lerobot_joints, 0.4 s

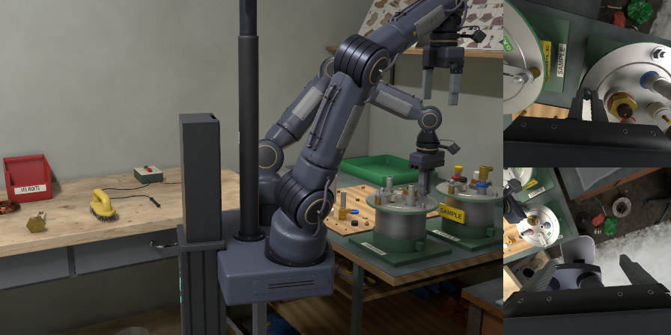R joints -18 17 16 59 -23 114 25, 413 -162 495, 0 0 -100, 0 -100 0, 110. L joints -12 44 7 78 -26 66 -38, 541 99 176, 0 0 -100, -92 -39 0, 12. Torso joints 566. Base. Camera -293 -1360 655, 19 95 -25, 98 -20 -1
{"right_j1.pos": -17.8, "right_j2.pos": 16.8, "right_j3.pos": 15.7, "right_j4.pos": 59.2, "right_j5.pos": -23.3, "right_j6.pos": 114.2, "right_j7.pos": 25.5, "right_grip.pos": 100, "left_j1.pos": -12.1, "left_j2.pos": 43.7, "left_j3.pos": 6.7, "left_j4.pos": 78.4, "left_j5.pos": -26.2, "left_j6.pos": 66.4, "left_j7.pos": -37.7, "left_grip.pos": 11, "t1.pos": 566.4, "forward.pos": 0.0, "left.pos": 0.0, "turn_left.pos": 0.0}

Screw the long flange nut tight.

{"right_j1.pos": -17.8, "right_j2.pos": 16.8, "right_j3.pos": 15.7, "right_j4.pos": 59.2, "right_j5.pos": -23.3, "right_j6.pos": 114.2, "right_j7.pos": 25.5, "right_grip.pos": 100, "left_j1.pos": -5.1, "left_j2.pos": 44.9, "left_j3.pos": 17.9, "left_j4.pos": 78.2, "left_j5.pos": -33.5, "left_j6.pos": 68.9, "left_j7.pos": -86.0, "left_grip.pos": 0, "t1.pos": 566.4, "forward.pos": 0.1, "left.pos": 0.0, "turn_left.pos": 0.0}
